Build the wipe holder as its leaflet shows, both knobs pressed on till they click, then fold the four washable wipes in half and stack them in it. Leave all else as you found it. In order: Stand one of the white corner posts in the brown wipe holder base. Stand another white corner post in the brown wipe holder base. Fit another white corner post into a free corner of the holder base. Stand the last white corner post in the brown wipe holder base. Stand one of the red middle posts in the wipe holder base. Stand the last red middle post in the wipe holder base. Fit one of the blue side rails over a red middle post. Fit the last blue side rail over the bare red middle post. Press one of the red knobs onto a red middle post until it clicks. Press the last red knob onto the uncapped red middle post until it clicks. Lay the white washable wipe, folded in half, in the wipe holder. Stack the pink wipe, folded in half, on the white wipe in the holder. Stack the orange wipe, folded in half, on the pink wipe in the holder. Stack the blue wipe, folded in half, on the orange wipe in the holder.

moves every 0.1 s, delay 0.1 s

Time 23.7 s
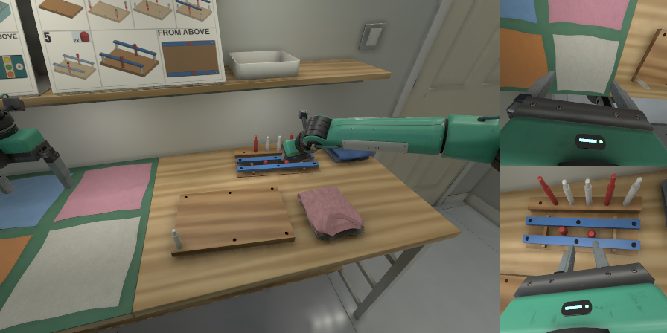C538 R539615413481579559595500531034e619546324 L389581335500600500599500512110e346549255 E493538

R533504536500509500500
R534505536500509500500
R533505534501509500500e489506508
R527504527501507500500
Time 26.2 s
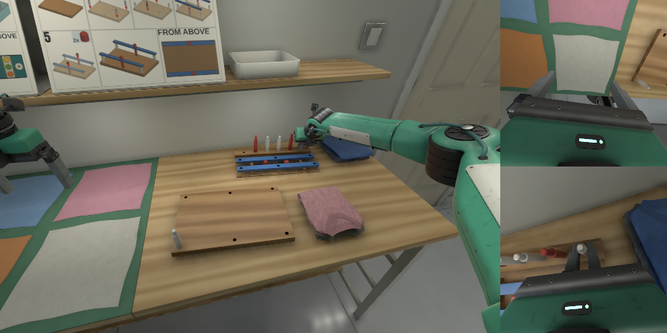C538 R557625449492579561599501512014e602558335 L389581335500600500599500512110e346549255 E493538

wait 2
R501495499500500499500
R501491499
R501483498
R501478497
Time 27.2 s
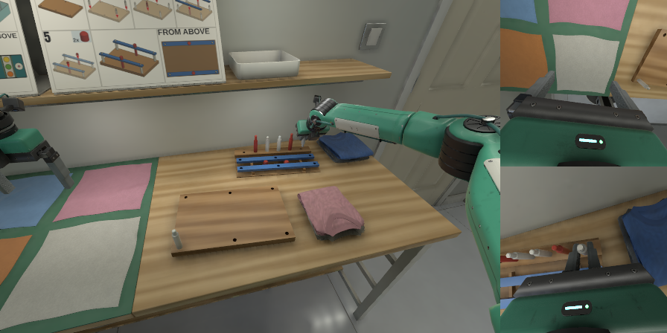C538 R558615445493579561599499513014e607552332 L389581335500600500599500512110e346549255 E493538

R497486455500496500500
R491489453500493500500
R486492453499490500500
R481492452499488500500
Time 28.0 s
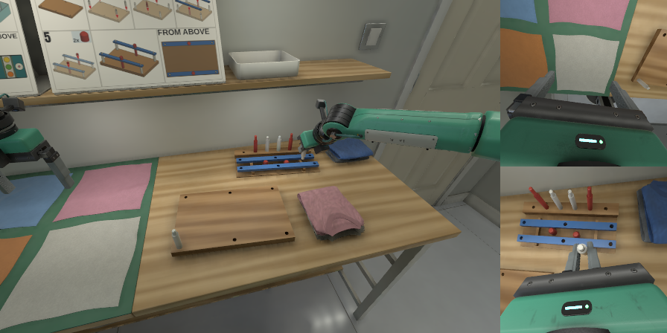C538 R548607408478578558593499537014e629544317 L389581335500600500599500512110e346549255 E493538

R480499449499484500500
R483501450499483500500
R484503450500482500500e513503487
R485505449500481500500e512502487
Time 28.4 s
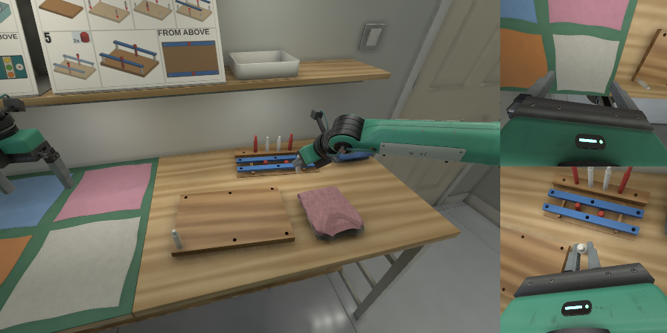C538 R539606388466579551582499557014e636544311 L389582335500600500599500512110e346549255 E493538

R486507448499481500500e512502487
R487509449499481500500
R487510449500483500500
R487512450500485500500
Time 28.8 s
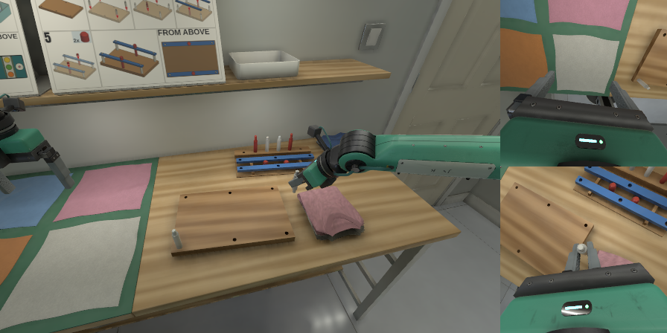C538 R533609367453579540564499577014e641545305 L389581335500600500599500512110e346549255 E493538

R487514451500488500500
R488516455499490500500e502506499
R491515464499493500500e500504501
R494511475
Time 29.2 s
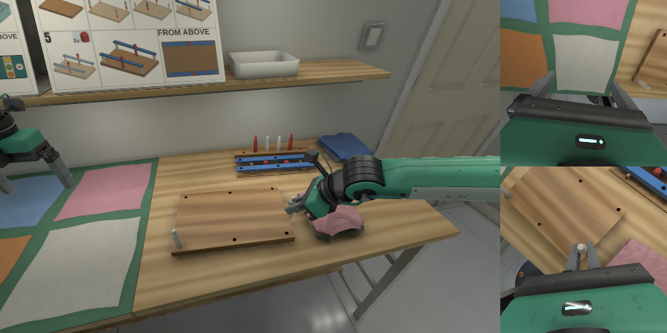C538 R528615347447579531549499587014e643549302 L389581335500600500599500512110e346549255 E493538

R497506486500499500500
hold
hold
hold
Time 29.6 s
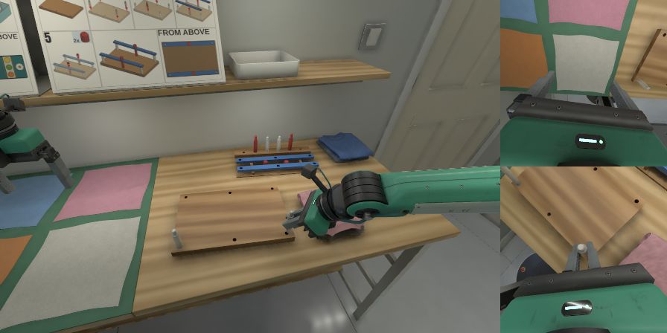C538 R527618341446579529547500588014e643550303 L389581335500600500599500512110e346549255 E493538

R500500500
R498502500
R497504501500499501500
R498505500
R500505500500500500500
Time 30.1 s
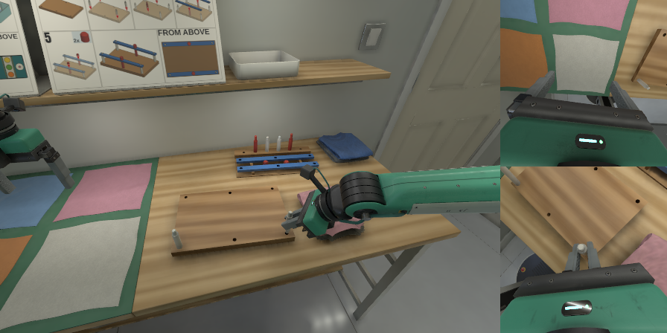C538 R526619341445579529546500589014e643551304 L389581335500600500599500512110e346549255 E493538

R501505499
R501505499
R501507499
R500509500
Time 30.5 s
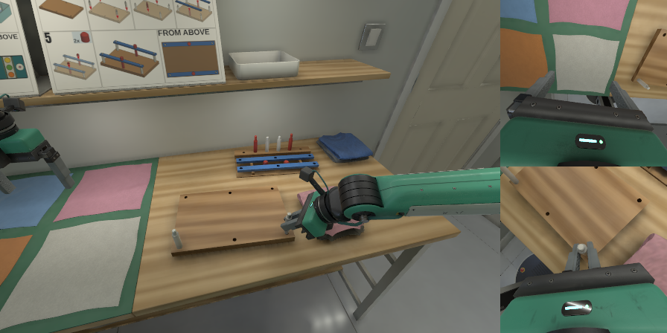C538 R526621341445579529546500589014e643552304 L389581335500600500599500512110e346549256 E493538

R500500500
hold
hold
hold
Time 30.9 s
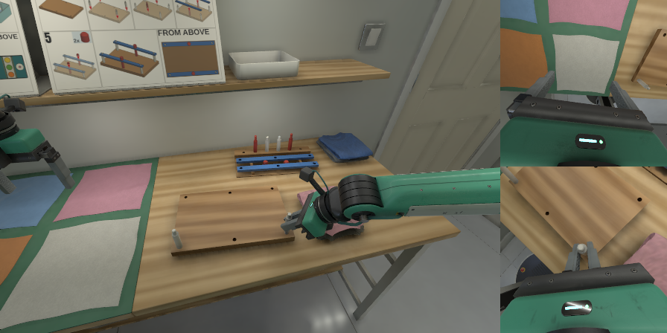C538 R526621341446579528546500589014e642551304 L389582336500600500599500512110e346549256 E493538

hold
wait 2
R500500500
R500501499
R500503500
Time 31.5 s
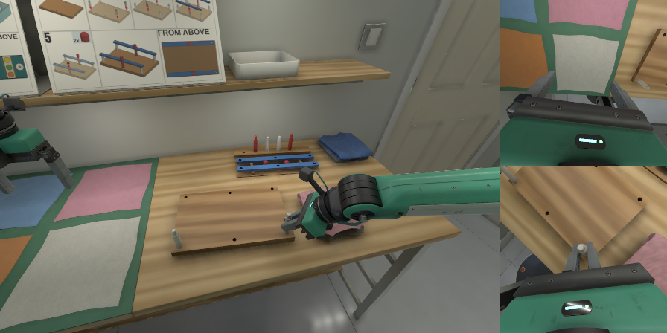C538 R526621341446579528546500589014e642552304 L389581335500600500599500512110e346549256 E493538

R500504500
R500503500
hold
R500501499
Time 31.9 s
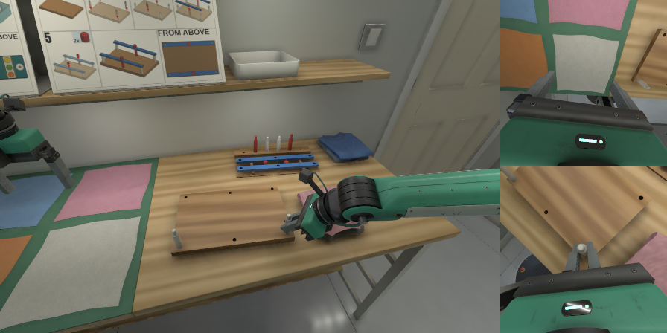C538 R526622341446579528546500589014e642552305 L389581335500600500599500512110e345549256 E493538

R500502499
hold
hold
R500501500
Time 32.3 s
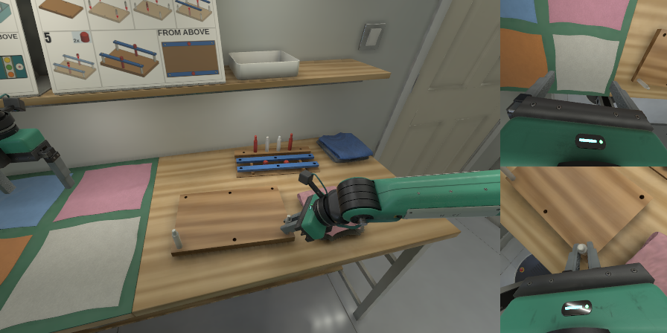C538 R526623341446579528546500589014e642553304 L389581335500600500599500512110e346549256 E493538

R500502500
R500502500
R500502500
R500502500
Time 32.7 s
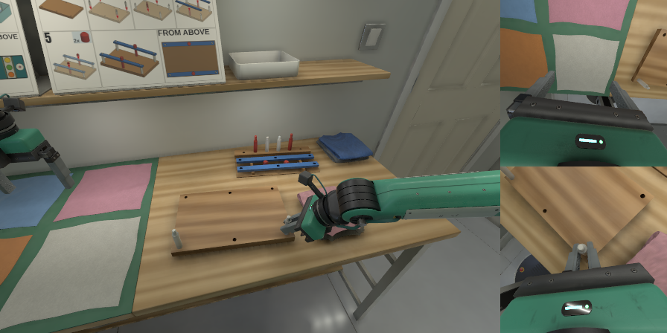C538 R526624341446579528546500589014e642553305 L389581335500600500599500512110e346549256 E493538

hold
R500502500
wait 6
R501502500
R501502499
R500502499
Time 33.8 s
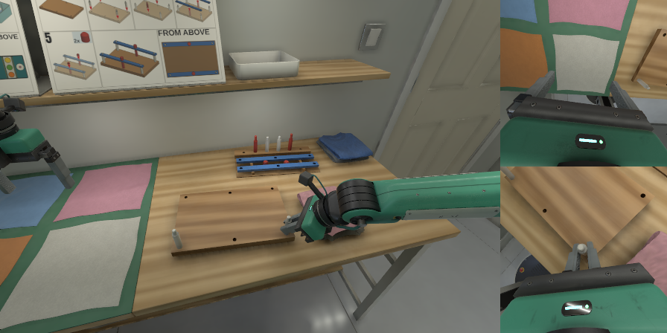C538 R526624341445579528546500589014e642553305 L389581336500600500599500512110e346549256 E493538

R499503499
hold
R499502499
R498502500
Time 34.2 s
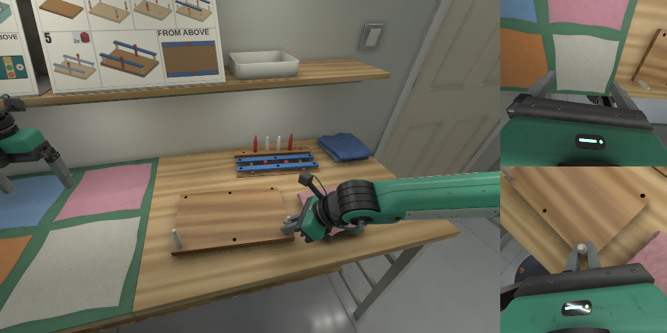C538 R526624341445579529546500589014e642554305 L389581336500600500599500512110e345549256 E493538

R498502501
R499502501
hold
R500502502
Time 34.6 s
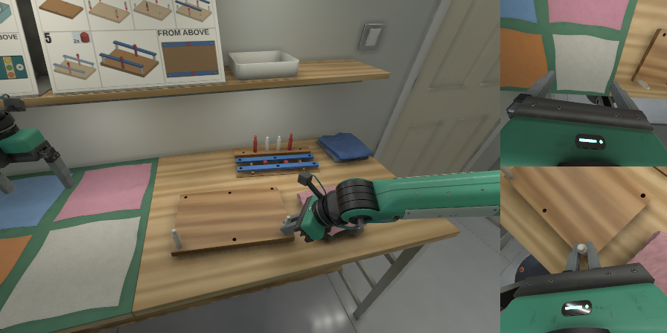C538 R526624341446579528546500589014e642553305 L389581336500600500599500512110e345549256 E493538

hold
R501502502
R501502501
R502502501
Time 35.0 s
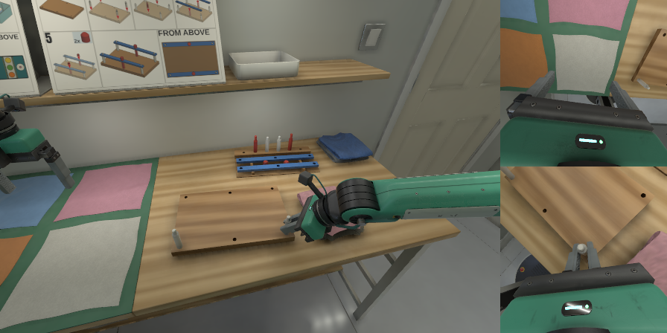C538 R526624342445579528546501589014e642553305 L389581336500600500599500512110e346549256 E493538

hold
R502503500
R502503499
R502502498
hold
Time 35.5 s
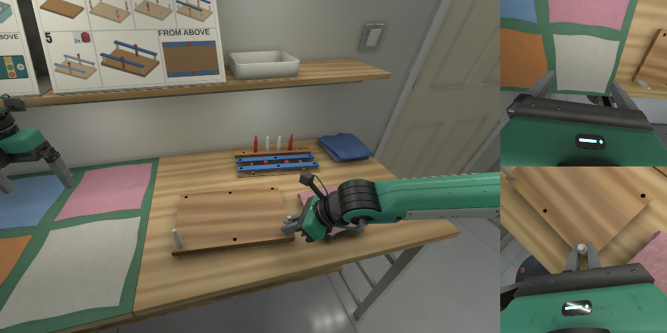C538 R526624341445578528546501589014e643554304 L389581336500600500599500512110e346549256 E493538

R501503498
R500503497
R499503497
hold
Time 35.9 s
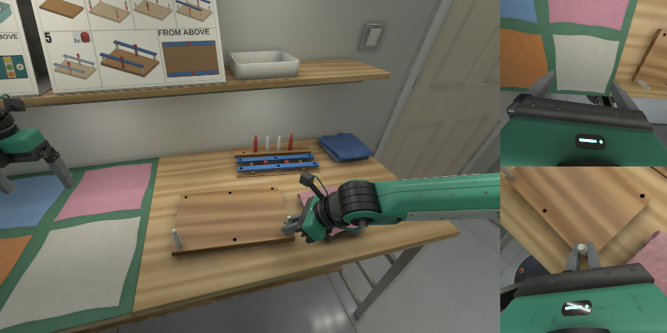C538 R526624341445578529546499589014e643554304 L389581335500600500599500512110e346549256 E493538

R498503497
R497502498
R497502498
R496503499
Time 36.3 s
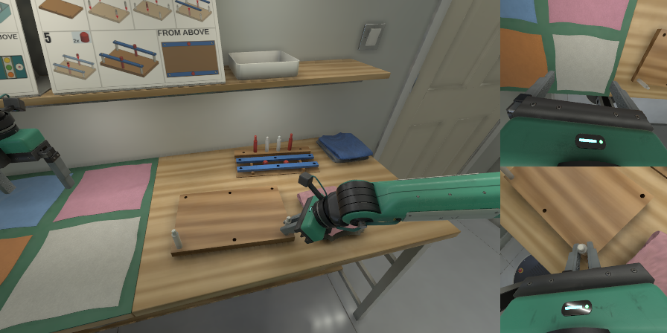C538 R526624341446579529547499589014e642554305 L389581335500600500599500512110e345549256 E493538

R496502500
R496502501
hold
R496502502
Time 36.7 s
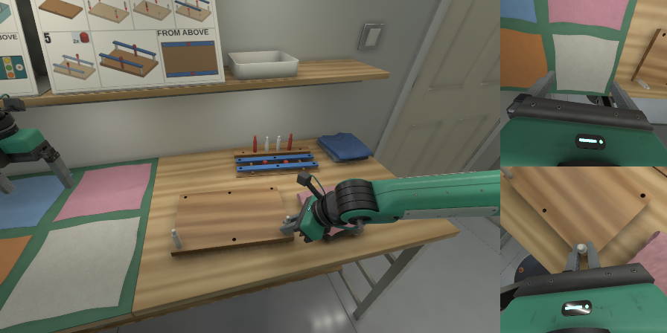C538 R525624341446579529546500589014e641553306 L389581336500600500599500512110e345549256 E493538

R498502501
R500502501
R501502500
R502502499
